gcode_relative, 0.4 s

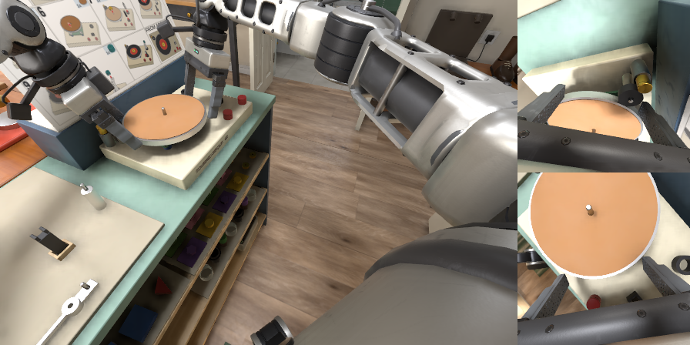R 602 -188 92, -3 34 -94, 100 9 0, 110. L 588 -16 92, 3 -34 -94, 100 9 0, 110. Base. Head -32 48. Camera 107 -42 391, 57 -35 -74, -53 -85 0

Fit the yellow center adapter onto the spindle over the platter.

T1 G91 G1 X-19.8 Y5.2 Z23.0 A-2.9 B-0.2 C1.0 S52.8
T2 G91 G1 X-12.4 Y21.2 Z29.3 A0.0 B-0.1 C2.0 S109.8
